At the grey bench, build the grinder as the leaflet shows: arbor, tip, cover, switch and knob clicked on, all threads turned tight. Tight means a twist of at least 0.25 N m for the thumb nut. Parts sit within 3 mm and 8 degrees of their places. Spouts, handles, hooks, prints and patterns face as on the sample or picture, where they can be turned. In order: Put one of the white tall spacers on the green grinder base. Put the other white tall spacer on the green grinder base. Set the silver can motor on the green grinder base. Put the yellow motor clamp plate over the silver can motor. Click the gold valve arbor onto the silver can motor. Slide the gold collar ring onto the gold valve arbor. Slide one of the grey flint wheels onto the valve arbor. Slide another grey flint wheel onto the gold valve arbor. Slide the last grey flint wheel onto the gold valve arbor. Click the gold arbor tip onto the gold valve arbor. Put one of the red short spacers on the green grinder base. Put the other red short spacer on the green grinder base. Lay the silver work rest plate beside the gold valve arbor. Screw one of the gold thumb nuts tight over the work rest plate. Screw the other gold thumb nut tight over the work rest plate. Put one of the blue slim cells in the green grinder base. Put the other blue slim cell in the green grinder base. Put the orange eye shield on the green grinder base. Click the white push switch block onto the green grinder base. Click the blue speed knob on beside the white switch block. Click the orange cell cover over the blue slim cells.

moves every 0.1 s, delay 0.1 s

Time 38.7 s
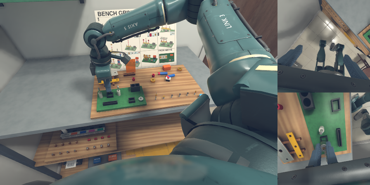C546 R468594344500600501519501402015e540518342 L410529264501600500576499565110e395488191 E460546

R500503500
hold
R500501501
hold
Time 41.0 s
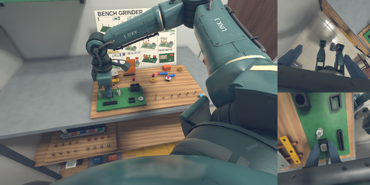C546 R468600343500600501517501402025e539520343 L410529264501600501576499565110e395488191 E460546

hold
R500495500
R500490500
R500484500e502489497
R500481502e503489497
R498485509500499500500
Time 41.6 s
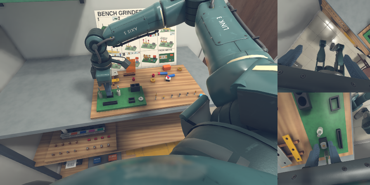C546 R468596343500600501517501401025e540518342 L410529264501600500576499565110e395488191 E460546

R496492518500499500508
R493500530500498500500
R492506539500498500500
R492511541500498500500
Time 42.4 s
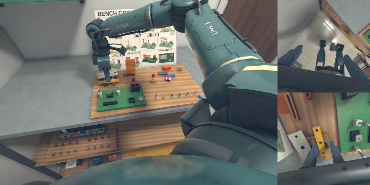C546 R463598366500600501521501402033e533524343 L410529264501600501576499565110e395488191 E460546

R500505502
R500502500500500500500
hold
hold
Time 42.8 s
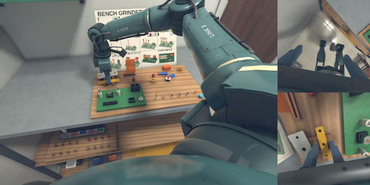C546 R463601368500600501522501402033e532525344 L410529264501600501576499565110e395488191 E460546

hold
R499505500
R499509501
R500508501
R500504500
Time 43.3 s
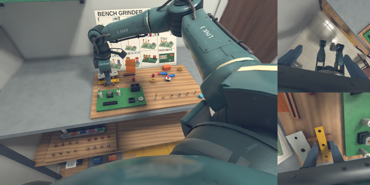C546 R463603368500600501522501402033e531527344 L410529264501600501576499565110e395488191 E460546

hold
hold
R500500500500500500482
hold
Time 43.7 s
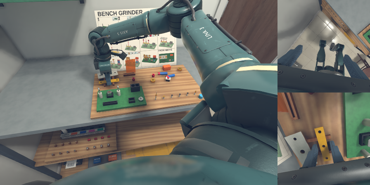C546 R463604368500600501522501402033e531527344 L410529264501600501576499565110e395488191 E460546

hold
hold
hold
hold
R500497500
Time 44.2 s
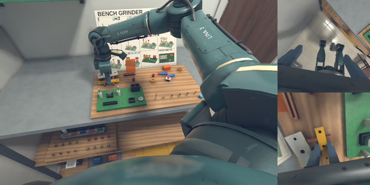C546 R463604368500600501522501402020e531527344 L410529264501600501576499565110e395488191 E460546

R500492500
R501485497
R502479492500501500500e505486498
R504473480500502500500e510480497
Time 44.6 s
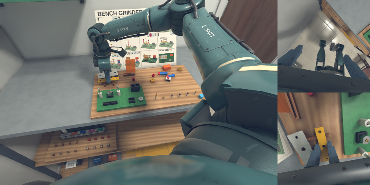C546 R463600367499600501522501402020e532525344 L410529264501600500576499565110e395488191 E460546

R507470468
R509474459500502500500
R509482457
R508492463499502499500
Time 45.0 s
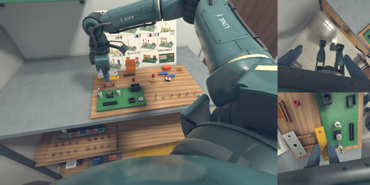C546 R466589352499600502519502402020e538517342 L410529264501600500576499565110e395488191 E460546

R506499474
R503503487
R500503496
R500503500
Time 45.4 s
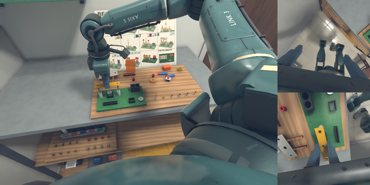C546 R468588343500600501518501402020e541515342 L410529264501600500576499565110e395488191 E460546

R500503501
hold
hold
hold
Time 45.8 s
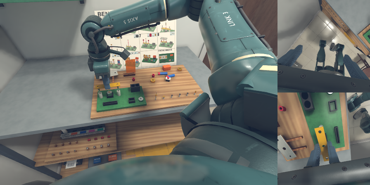C546 R468589343500600501518501402020e541516342 L410529264501600501576499565110e395488191 E460546

R500507500
R500513499
R500511499
hold
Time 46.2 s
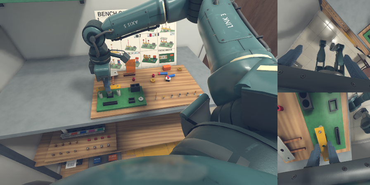C546 R468592343500600501518501402020e541517342 L410529264501600500576499565110e395488191 E460546

hold
hold
R500504500
R500508500
R500511500e498501500
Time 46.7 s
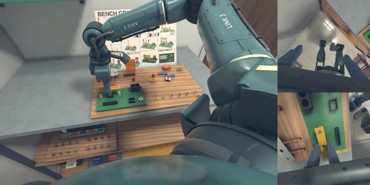C546 R468593343500600501518501402020e540517342 L410529264501600501576499565110e395488191 E460546

R499510500
R499506500
R500503500
R500502500500500501500
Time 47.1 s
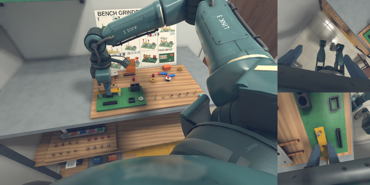C546 R468597343500600501518501402020e539518342 L410529264501600501576499565110e395488191 E460546

hold
hold
hold
hold
R500500500500500500510
